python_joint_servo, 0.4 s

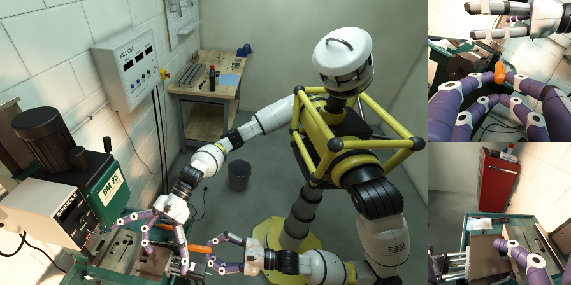R joints 64 -11 -60 68 -140 46 -96, 854 426 185, 50 74 -45, 87 -41 28, 202, tips 29 -158 208, 29 164 206, -29 -3 223, -29 -164 206. L joints -27 9 7 137 -146 27 -84, 608 361 47, 98 -20 -7, -15 -87 46, 20, tips 29 23 234, 29 -23 234, -29 -9 233, -29 9 233. Torso joints 593. Camera 595 816 1065, -1 -76 -64, -100 2 0
right.servo_j([1.120, -0.195, -1.052, 1.186, -2.449, 0.806, -1.672])
right.gripper.move(0.202)
right.move_thumb(0.029, -0.158, 0.208)
right.move_index(0.029, 0.164, 0.206)
right.move_middle(-0.029, -0.003, 0.223)
right.move_ring(-0.029, -0.164, 0.206)
left.servo_j([-0.468, 0.151, 0.120, 2.393, -2.543, 0.463, -1.461])
left.gripper.move(0.020)
left.move_thumb(0.029, 0.023, 0.234)
left.move_index(0.029, -0.023, 0.234)
left.move_middle(-0.029, -0.009, 0.233)
left.move_ring(-0.029, 0.009, 0.233)
torso.move(0.593)

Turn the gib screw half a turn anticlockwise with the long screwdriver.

right.move_index(0.029, 0.164, 0.207)
right.move_middle(-0.029, -0.004, 0.223)
right.move_ring(-0.029, -0.164, 0.207)
left.servo_j([-0.456, 0.116, 0.133, 2.403, -2.503, 0.502, -1.401])
left.gripper.move(0.005)
left.move_thumb(0.029, -0.007, 0.219)
left.move_index(0.029, 0.022, 0.211)
left.move_middle(-0.029, 0.032, 0.209)
left.move_ring(-0.029, -0.032, 0.208)
